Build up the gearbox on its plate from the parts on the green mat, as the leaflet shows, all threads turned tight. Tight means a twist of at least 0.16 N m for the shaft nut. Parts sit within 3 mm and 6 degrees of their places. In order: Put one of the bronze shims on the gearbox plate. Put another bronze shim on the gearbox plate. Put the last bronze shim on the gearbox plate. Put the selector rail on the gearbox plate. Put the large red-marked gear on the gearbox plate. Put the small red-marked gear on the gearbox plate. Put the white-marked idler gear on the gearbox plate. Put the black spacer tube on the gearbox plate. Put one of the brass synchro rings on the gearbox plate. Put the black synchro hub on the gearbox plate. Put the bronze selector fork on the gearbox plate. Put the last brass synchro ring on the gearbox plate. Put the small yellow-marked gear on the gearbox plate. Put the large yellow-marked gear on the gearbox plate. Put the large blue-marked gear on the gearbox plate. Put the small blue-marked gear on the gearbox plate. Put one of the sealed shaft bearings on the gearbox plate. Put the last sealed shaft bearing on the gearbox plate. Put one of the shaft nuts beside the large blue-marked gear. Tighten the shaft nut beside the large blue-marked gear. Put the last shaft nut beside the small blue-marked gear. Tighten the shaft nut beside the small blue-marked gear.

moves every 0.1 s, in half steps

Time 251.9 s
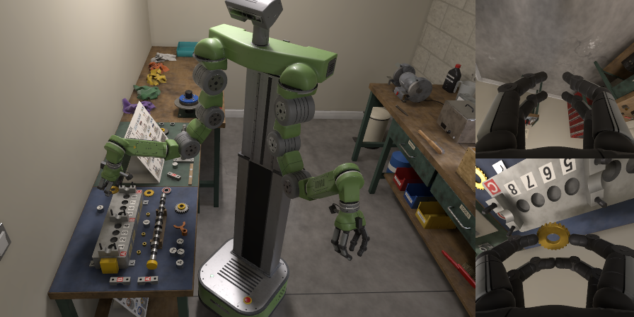C535 R369760545471595508475500403042t519470632i518528630m482507625r482493624e450721579 L597724438516593466591500542023t519519647i518480646m482480647r482520647e563716512

R585464439500498500500
R586468440500498500500
R589470443
R589468446499498499500
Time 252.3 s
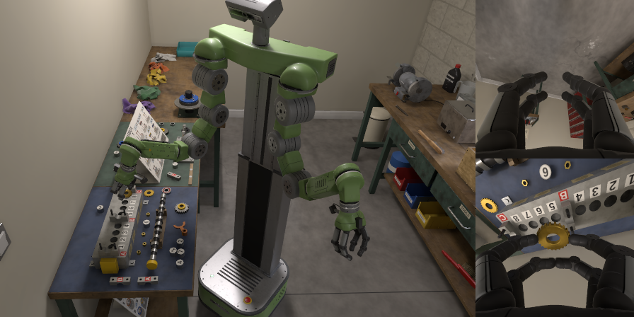C535 R388753532470595507476500403042t519470632i518527630m482507625r482493624e457721578 L597724438516593466591500542023t519519647i518480646m482480647r482520647e563716512

R593468451
R597470458501498499500
R601472465
R603476474500500497500
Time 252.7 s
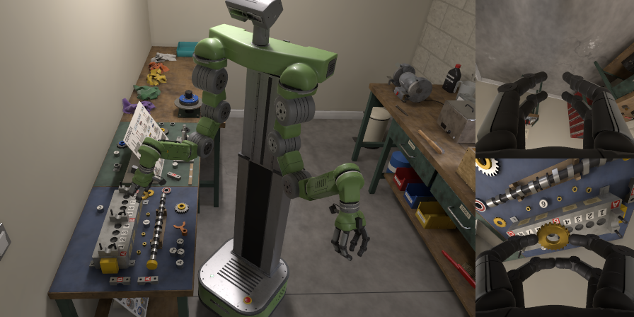C535 R408747523469595507477500403042t519470632i518527630m482507625r482493624e464719578 L597724438516593466591500542023t519519647i518480646m482480647r482520647e563716512

R606482482499504496500e533472521
R608488491e533464530
R611494494500504497500e528464531
R609502493499504496500e521468527
